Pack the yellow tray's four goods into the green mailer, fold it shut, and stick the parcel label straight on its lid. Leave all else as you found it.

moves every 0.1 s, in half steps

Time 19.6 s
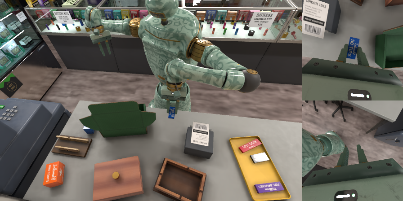C551 R424640455515594469409500458026e393627528 L514659357494592462402501519028e590617362

L410502548e395476475
L407504538500496502500
L404506521498490502500
L401508507498484502500
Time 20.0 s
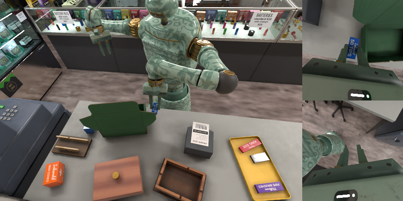C551 R424640455514594469409500458026e392627528 L496660363494592462401501516028e566613358

L400512495498478502500
L401512487498476502500
L409510486496478502500
L433508489496482502500
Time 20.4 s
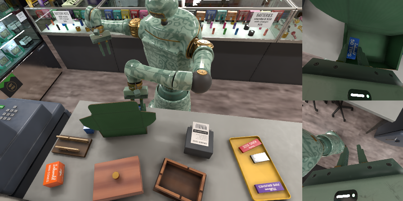C551 R424640455514594469409500458026e392627528 L472662361501592460400501498028e542613360

L459504491498488502500
L482502493
hold
hold
hold
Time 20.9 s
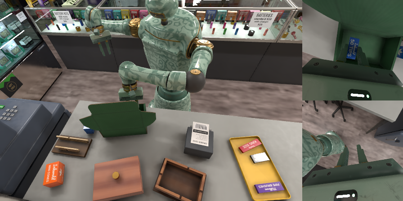C551 R424640455515594469409500458026e392627528 L469663360502591460400500494028e536613362

hold
L503524488500496500500
L505552480500494500500
L503572484
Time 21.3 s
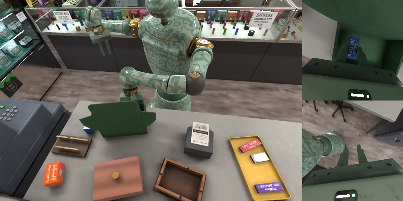C551 R424640455515594469409500458026e392627528 L469671357504591460400500492028e537617361

L502580494
L502574502
L502556502e496522500
L502534502e496506502
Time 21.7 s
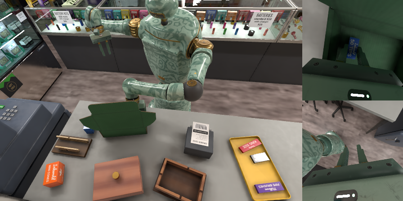C551 R424640455515594469409500458026e392627528 L469686357504591459400500492028e536626361

L502514502500500500510
L500506502
L500504500
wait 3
L500490502500500500500
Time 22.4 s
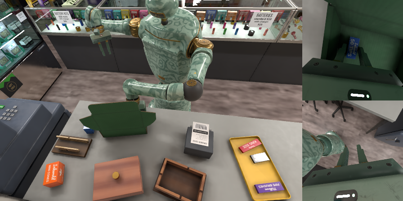C551 R424640455515594469409500458026e393627528 L469686357503591459400500492037e536626361

L500470504
L499438508
L501414512
L509408513500502500500
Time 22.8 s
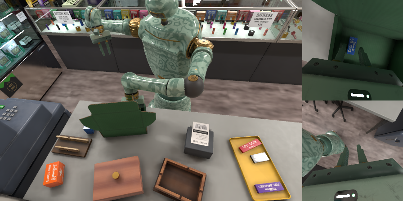C551 R424640455515594469409500458026e392627528 L469674359503591459400500492038e536618361

L519414513500504500503
L543434513500510500500
L569458513502516498504
L589476512502520498500
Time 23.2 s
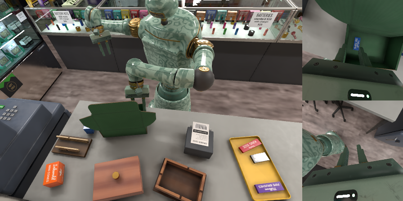C551 R424640455515594469409500458026e393627528 L476661362500591459400499498038e546609360

L599486511502522500506
L600492503502524500500
L599494493502526498500
L596496481502530498500
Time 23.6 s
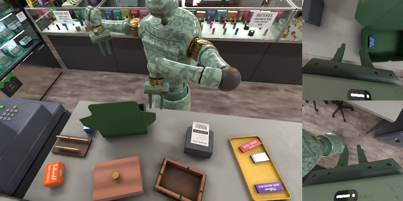C551 R424640455515594469409500458026e393627528 L500658363492592461402499518044e571610359

L594498468502532500500
L591498458502532500500
L587498454500532500500
L587498454500530500500
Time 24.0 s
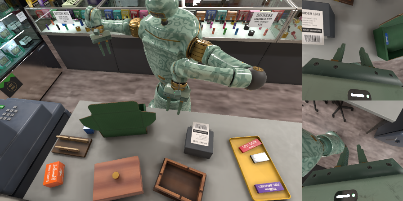C551 R424640455515594469409500458026e393627528 L520657354483592465409499541044e600618367

L591498454500530500500
L593498458498528500500
L595498462498526500500
L595498462498526500500
